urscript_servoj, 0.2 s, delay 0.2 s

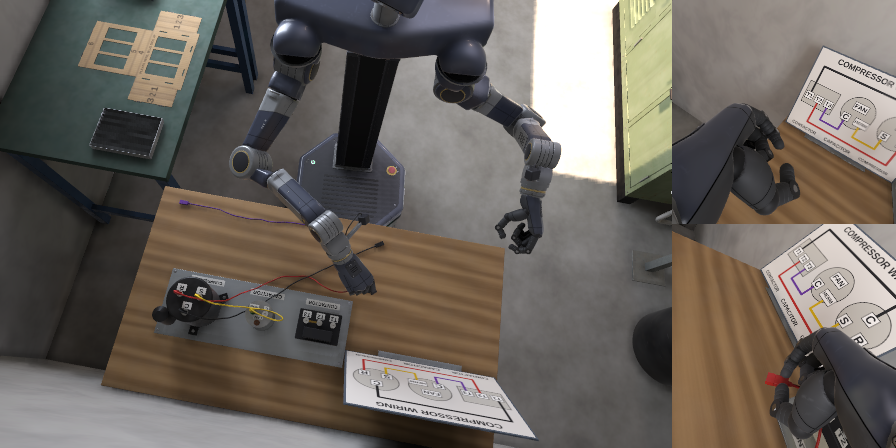R joints 20 61 -68 76 52 -52 4, 606 31 78, 15 15 -98, 70 68 21, 2, tips 18 34 106, 19 56 109, 6 45 63, -10 42 56, -22 42 51. L joints 84 60 -53 112 64 -73 68, 502 362 264, 51 -57 -64, -75 -67 1, 9, tips 17 -29 107, 18 -64 107, 7 -43 74, -10 -40 66, -21 -39 59. Torso joints 540. Base. Camera 869 -80 1360, -32 2 -95, -9 99 5
servoj([0.3420, 1.0575, -1.1874, 1.3325, 0.9126, -0.9125, 0.0739]) # right
rq_move(250) # right
set_thumb([0.018, 0.034, 0.106]) # right
set_index([0.019, 0.056, 0.109]) # right
set_middle([0.006, 0.045, 0.063]) # right
set_ring([-0.010, 0.042, 0.056]) # right
set_little([-0.022, 0.042, 0.051]) # right
servoj([1.4682, 1.0535, -0.9260, 1.9507, 1.1171, -1.2758, 1.1834]) # left
rq_move(231) # left
set_thumb([0.017, -0.029, 0.107]) # left
set_index([0.018, -0.064, 0.107]) # left
set_middle([0.007, -0.043, 0.074]) # left
set_ring([-0.010, -0.040, 0.066]) # left
set_little([-0.021, -0.039, 0.059]) # left
set_torso([0.540])
set_base([0.000, 0.000, 0.0000])

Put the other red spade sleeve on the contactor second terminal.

servoj([0.4028, 1.1025, -1.2283, 1.2967, 1.0417, -0.8043, -0.2952]) # right
rq_move(255) # right
set_thumb([0.019, 0.044, 0.101]) # right
set_index([0.021, 0.046, 0.102]) # right
set_middle([0.007, 0.045, 0.063]) # right
set_ring([-0.011, 0.043, 0.055]) # right
set_little([-0.021, 0.041, 0.052]) # right
rq_move(230) # left
set_index([0.017, -0.064, 0.107]) # left
set_little([-0.021, -0.040, 0.060]) # left
set_base([0.000, 0.000, 0.0002])
